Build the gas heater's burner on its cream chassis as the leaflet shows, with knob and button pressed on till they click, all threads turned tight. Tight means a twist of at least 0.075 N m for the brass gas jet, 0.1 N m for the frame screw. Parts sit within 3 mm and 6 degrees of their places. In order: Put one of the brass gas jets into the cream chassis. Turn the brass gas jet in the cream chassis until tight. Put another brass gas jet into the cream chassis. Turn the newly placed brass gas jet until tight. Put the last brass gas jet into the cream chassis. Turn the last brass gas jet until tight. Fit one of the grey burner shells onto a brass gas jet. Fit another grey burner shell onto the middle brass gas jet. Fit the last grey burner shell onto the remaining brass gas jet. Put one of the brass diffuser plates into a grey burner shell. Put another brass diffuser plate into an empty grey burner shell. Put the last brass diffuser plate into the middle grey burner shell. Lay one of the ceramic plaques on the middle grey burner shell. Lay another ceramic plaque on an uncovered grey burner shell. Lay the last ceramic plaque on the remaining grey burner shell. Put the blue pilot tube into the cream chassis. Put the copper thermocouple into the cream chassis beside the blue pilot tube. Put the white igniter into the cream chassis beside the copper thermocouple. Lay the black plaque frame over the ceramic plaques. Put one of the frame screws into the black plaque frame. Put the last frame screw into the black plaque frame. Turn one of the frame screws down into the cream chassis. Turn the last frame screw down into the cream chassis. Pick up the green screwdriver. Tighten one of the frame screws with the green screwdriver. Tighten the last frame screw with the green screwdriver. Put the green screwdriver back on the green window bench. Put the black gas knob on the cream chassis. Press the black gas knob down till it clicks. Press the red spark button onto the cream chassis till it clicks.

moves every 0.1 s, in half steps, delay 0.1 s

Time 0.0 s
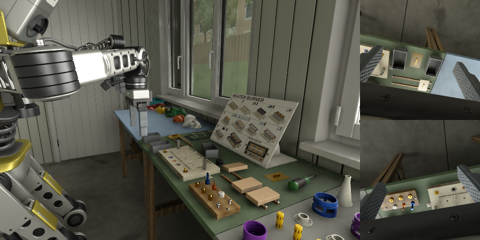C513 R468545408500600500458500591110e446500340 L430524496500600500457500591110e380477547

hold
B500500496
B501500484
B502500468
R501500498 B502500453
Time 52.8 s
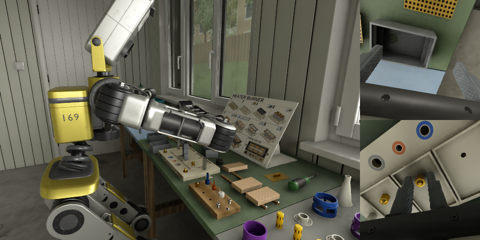C513 R506592463500600500478500598022e528545395 L458586539500600500409500459110e389521556

R500500500499380502500
R500500500499382502500e509472499
R500500500500382500500
R500498500502382501500
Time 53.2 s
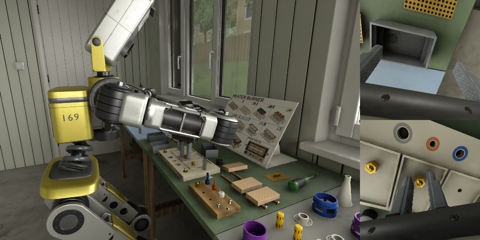C513 R506593463500600500411500546022e530540395 L458586539500600500409500459110e389521556

R500500500500380500500
R500500500500380500500
R500500500500382500500
R500500500500382500500
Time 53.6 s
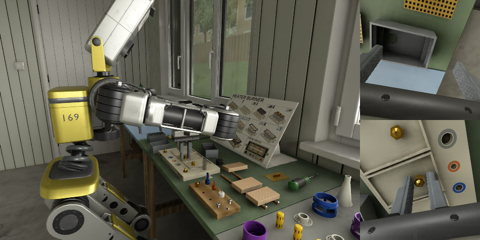C513 R506592463500600500408500461022e531537395 L458586539500600500409500459110e389521556

R500500500500382500500e503480503
R500500500500380500500
R502500501500380500500
R500500500500382500500
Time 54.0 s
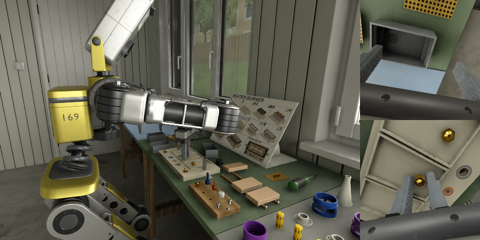C513 R506593463500600500471500404022e531533396 L458586539500600500409500459110e389521556

R500500500500382500500
R500500500500380500500
R500500500500380500500e502480505
R500500500500382500500
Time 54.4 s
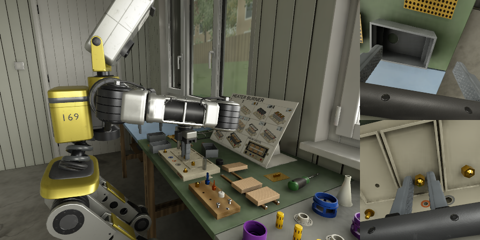C513 R506593463500600500554500416022e532531396 L458586539500600500409500459110e389521557

R500498500500390500500
R500498500500430500500
R500500500500474500500
hold
